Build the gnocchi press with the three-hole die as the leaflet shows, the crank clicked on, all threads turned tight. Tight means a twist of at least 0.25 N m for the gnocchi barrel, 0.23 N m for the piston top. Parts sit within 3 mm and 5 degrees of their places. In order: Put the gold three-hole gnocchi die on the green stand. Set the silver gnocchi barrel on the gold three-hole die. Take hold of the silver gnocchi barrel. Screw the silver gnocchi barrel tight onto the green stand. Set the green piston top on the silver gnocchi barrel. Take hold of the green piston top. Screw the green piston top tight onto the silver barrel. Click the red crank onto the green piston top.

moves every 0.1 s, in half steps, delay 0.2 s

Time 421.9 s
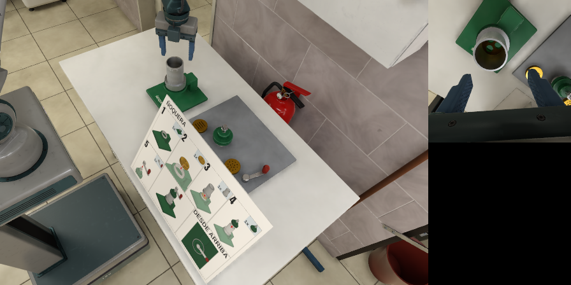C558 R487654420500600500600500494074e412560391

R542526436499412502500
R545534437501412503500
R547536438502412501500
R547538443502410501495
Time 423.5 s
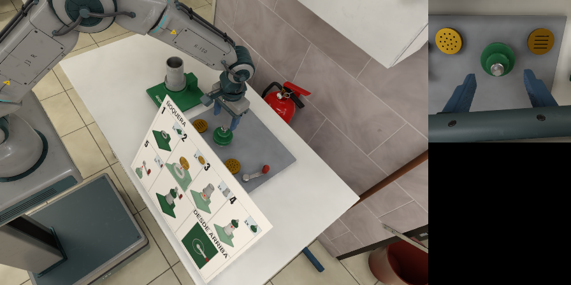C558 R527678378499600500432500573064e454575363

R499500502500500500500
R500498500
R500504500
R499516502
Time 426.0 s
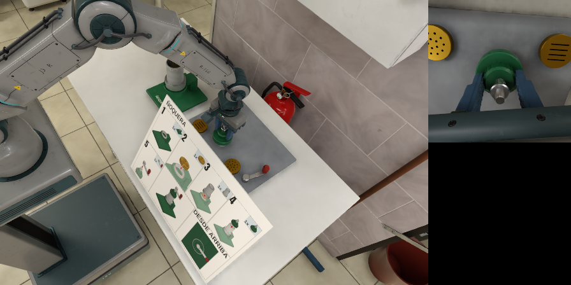C558 R528695379500600500429500570041e460583364

R469440532500416500500e469458490
R465442537502410501500e468458487
R461444537502408501500e470460484
R460444538502406501500
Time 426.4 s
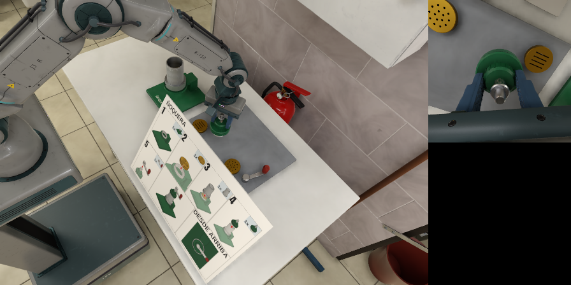C558 R524684383500600500406500535041e455576362

R457446539500406500500
R456446541500408500500
R456448541502408501500
R454448540501408503500
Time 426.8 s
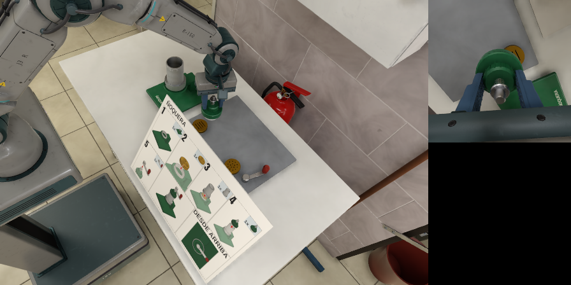C558 R515673391500600500405500468041e449568359

R453452539500406500500
R452452541500406500500
R450454540502408501500
R451454539502408501500
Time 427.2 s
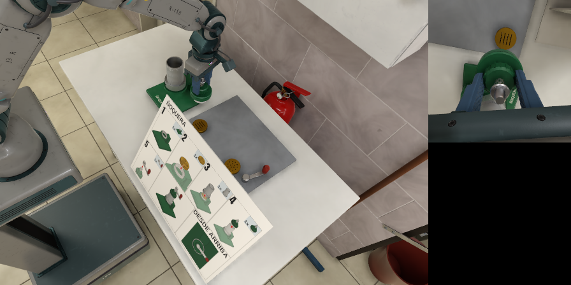C558 R506663399500600500446500416041e443562356

R450456540502408501500
R447458541500408500500
R448462540500410500500
R451470534501418503500
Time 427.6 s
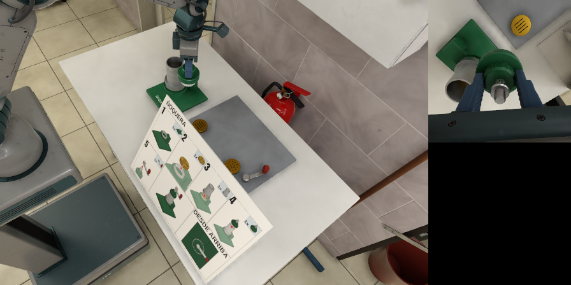C558 R495653408500600500510500401041e438558353

R463482527501440503500
R476494517502462501500
R488500507500482500500
R496498500500494500500
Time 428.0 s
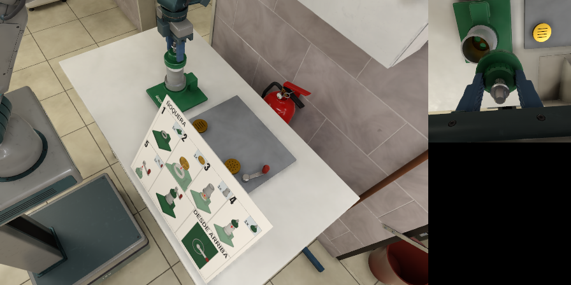C558 R485647415500600500562500422041e435555352

R500498500
hold
hold
R502500510
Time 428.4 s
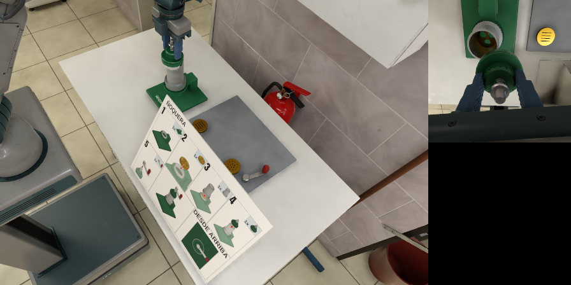C558 R484648416500600500569500427041e435555352

R502502523
R503506541
R503512550
R502516538
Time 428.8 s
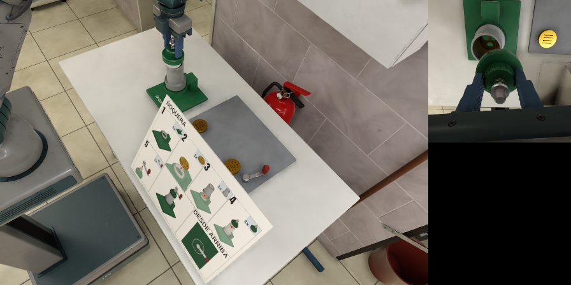C558 R484648421500600500568500427041e437557355

R500518518
R498514504
R500514500
R500520500
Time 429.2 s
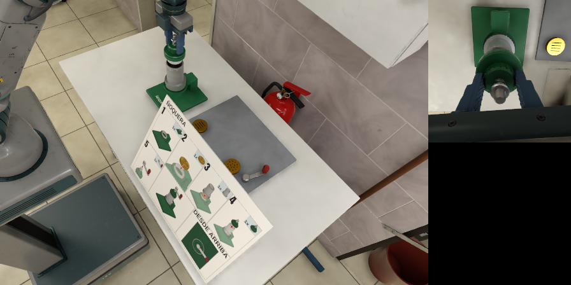C558 R484651426500600500568500427041e440560358

R500524500
R498526499
R500528500
R500524500
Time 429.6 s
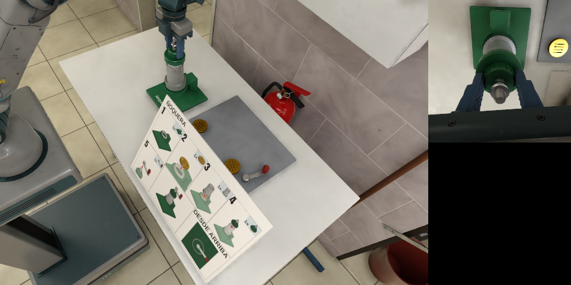C558 R485656426500600500568500427041e441561359

R498516499
hold
R501500498
hold
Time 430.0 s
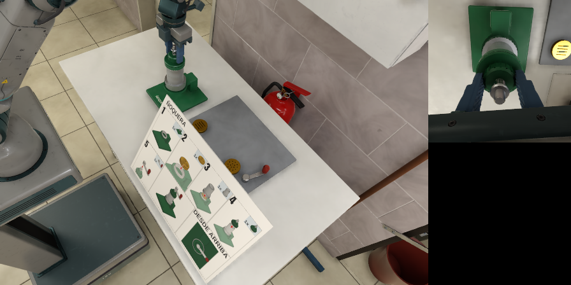C558 R484661426500600500568500427041e443563360

hold
R501500498500524500500
R500500500500550500500
R500500500500578500500
R500500500498598499500
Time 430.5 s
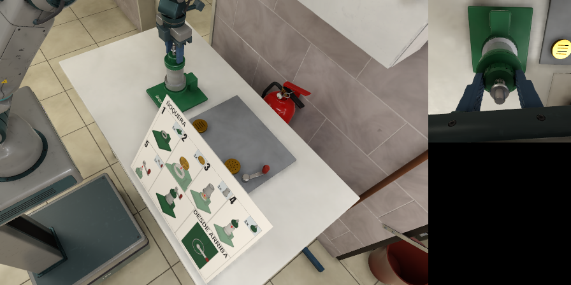C558 R484661426500600500564500423041e442562361

R500500500498608499500
R500500500498608499500
R500500500498608499500
R500500500498608499500
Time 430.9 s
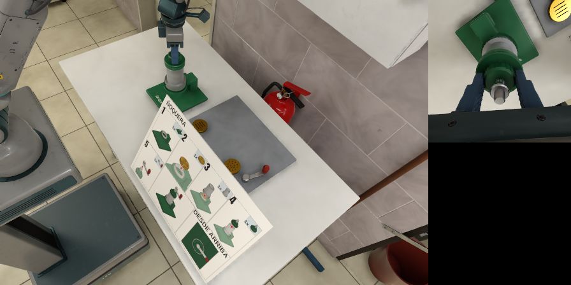C558 R484661426500600501504501400041e438561364

R500500500497608501500
R500500500497610501500
R500500500497610501500
R500500500497608501500
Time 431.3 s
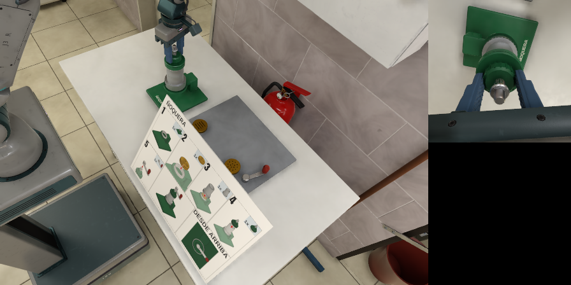C558 R484661426500600501433501426041e434559369

R500500500497608501500
R500500500497608501500
R499500502497608501500
R499500502497610501500
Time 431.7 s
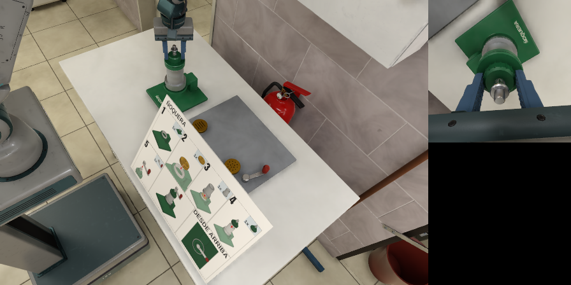C558 R484661426501600501400501496041e430558373

R499500502500610500500
R499500502500608500500
R499500502500608500500
R500500500498608499500
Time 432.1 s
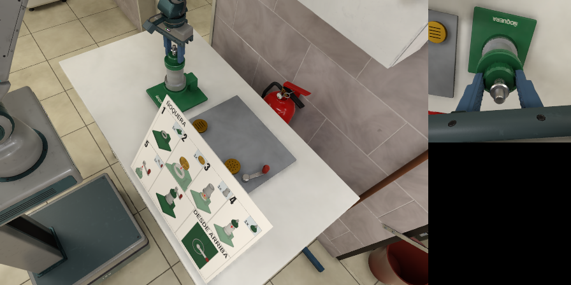C558 R484661427500600500427500568041e426559378

R500500500498608499500
R500500500498608499500
R499500502498610499500
R499500502498610499500
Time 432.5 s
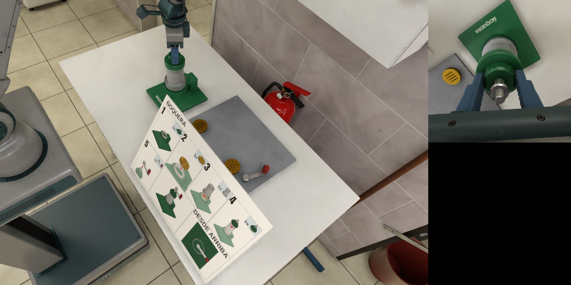C558 R484661427500600501496499600041e423559382

R499500502496608498500
R500500500496608498500
R500500500498608499500
R499500502498610499500
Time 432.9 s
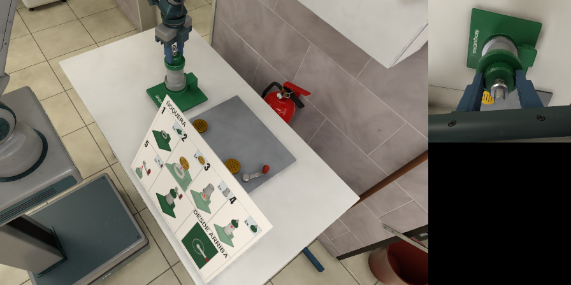C558 R484661427500600501568499573041e419560387

R499500502498610499500
R499500502498608499500
R499500502499608497500
R499498502499606497500
